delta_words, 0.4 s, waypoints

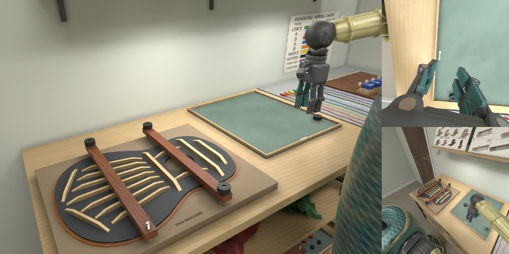R 392 383 920, -1 100 -1, -37 1 93, 47. Base. Camera 501, -1 45 90, 100 2 0

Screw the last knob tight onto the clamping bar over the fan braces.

R right 82 down 19 away 98 ccw 24 B500500500
